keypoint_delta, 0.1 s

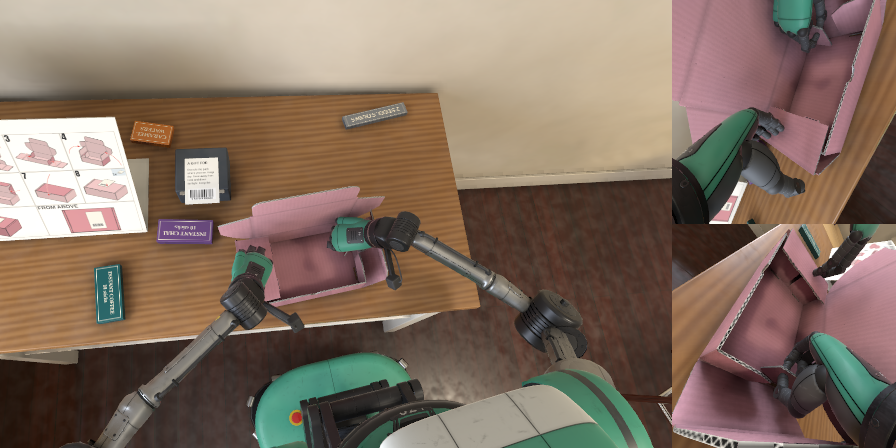R 159 1067 315, 9 96 26, -99 10 -4, 0, tips 19 38 106, 19 52 107, 7 46 62, -10 43 56, -22 42 51. L -58 1007 202, -27 96 -5, -34 -15 -93, 82, tips 15 2 124, 18 -95 125, 4 -95 125, -12 -95 122, -27 -96 107. Base. Camera 1105, 12 94 32, 99 -13 0

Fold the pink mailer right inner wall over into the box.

R499500501502500500502500500t502517488i504484488m500500501r500499500l501499500 L491512501494498508520504485t500499500i503502500m500500500r500501500l500500500 B500500500
